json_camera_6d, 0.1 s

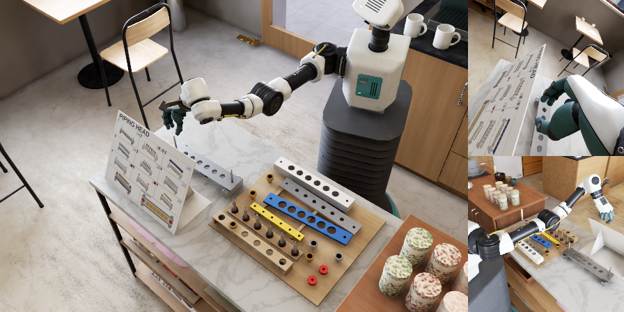R -202 -92 1531, -6 77 63, -61 -53 59, 31, tips 16 27 123, 23 72 125, 6 73 124, -10 40 65, -22 39 59. Base. Camera 2160, -6 -69 -73
{"arm": {"position": [-0.202, -0.092, 1.531], "rotation": [-0.787, 0.356, -0.505, -0.615, -0.528, 0.586], "gripper": 0.031, "thumb": [0.016, 0.027, 0.123], "index": [0.023, 0.072, 0.125], "middle": [0.006, 0.073, 0.124], "ring": [-0.010, 0.040, 0.065], "little": [-0.022, 0.039, 0.059]}, "base": [0.000, 0.000, 0.000]}

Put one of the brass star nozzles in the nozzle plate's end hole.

{"arm": {"position": [-0.202, -0.091, 1.530], "rotation": [-0.791, 0.350, -0.501, -0.608, -0.532, 0.589], "gripper": 0.044, "thumb": [0.015, 0.017, 0.124], "index": [0.023, 0.076, 0.126], "middle": [0.006, 0.076, 0.126], "ring": [-0.010, 0.040, 0.065], "little": [-0.021, 0.039, 0.060]}, "base": [0.000, 0.000, 0.000]}
